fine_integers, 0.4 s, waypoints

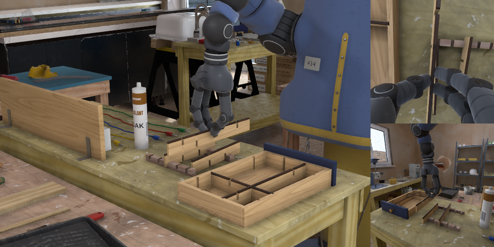R 663 -17 118, 0 -10 -100, 0 -100 10, 0, tips 0 -12 176, 15 11 177, -15 10 178. Camera 1708 989 550, -66 -70 -28, -72 69 -2
66349,-1657,11819,30426,10,-4,0,0,-1205,17550,1517,1057,17728,-1517,1025,17756

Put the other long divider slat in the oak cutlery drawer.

70233,13247,10385,30430,-129,-31,0,0,813,16501,1517,-509,16960,-1517,-647,16978
